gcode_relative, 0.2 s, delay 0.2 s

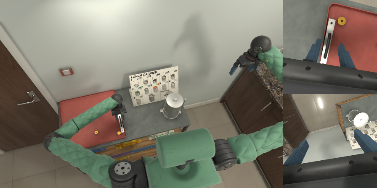R 473 -511 694, 0 0 -100, 0 100 0, 110. L 590 197 107, -34 -1 -94, -1 100 0, 41. Base. Camera -71 227 1611, 49 -14 -86, -23 -97 3

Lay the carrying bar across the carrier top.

T1 G91 G1 X-0.3 Y0.0 Z0.1
T2 G91 G1 X-0.2 Y0.2 Z-5.6
